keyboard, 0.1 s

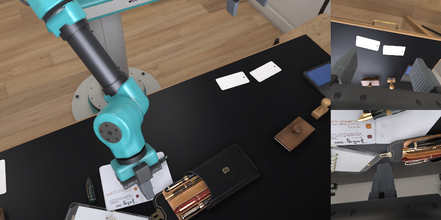R -44 707 283, 29 84 -45, 85 0 53, 0. L 235 562 787, 0 100 0, 90 0 44, 94. Camera 774, 0 81 59, 100 0 0

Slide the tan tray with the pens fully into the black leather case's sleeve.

R> d2 f2 s2 k1
